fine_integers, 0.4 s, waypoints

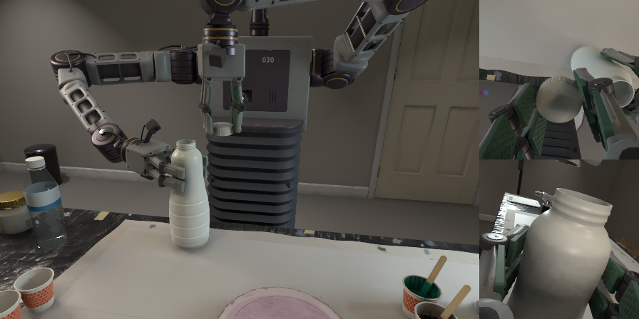R 516 -94 178, 31 94 -14, 95 -31 -1, 70. L 511 -25 288, 0 0 -100, 41 -91 0, 43. Camera 1095 102 415, -93 -14 -33, -16 99 1
51613,-9358,17768,-15609,-11168,-13453,6990,51059,-2503,28782,30701,6650,19,4265

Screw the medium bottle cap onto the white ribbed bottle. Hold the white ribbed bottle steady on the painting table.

51602,-9425,17711,-15646,-11198,-13439,5563,49208,-10938,28130,29885,9530,87,3019
